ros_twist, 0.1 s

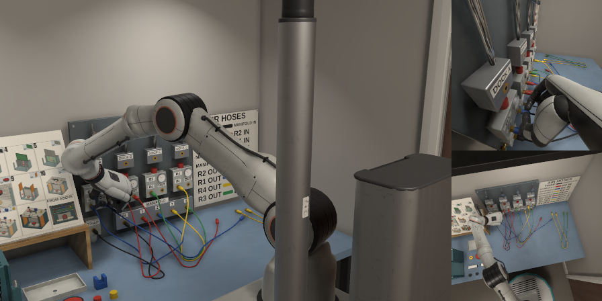R 860 54 133, 52 2 -85, -14 -98 -11, 0, tips 24 52 155, 26 78 157, 9 64 89, -14 61 80, -31 59 72. Base. Camera -507 652 689, 75 -61 -25, -63 -77 -1

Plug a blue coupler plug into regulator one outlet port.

twist: {linear: {x: 0.021, y: -0.005, z: -0.007}, angular: {x: 0.00, y: 0.00, z: 0.00}}
gripper: {position: 0.000}
thumb: {thumb_x: 0.000, thumb_y: 0.000, thumb_z: 0.000}
index: {index_x: 0.000, index_y: 0.000, index_z: 0.000}
middle: {middle_x: 0.000, middle_y: 0.000, middle_z: 0.000}
ring: {ring_x: 0.000, ring_y: 0.000, ring_z: 0.000}
little: {little_x: 0.000, little_y: 0.000, little_z: 0.000}
cmd_vel: {linear: {x: 0.000, y: 0.000}, angular: {z: 0.00}}
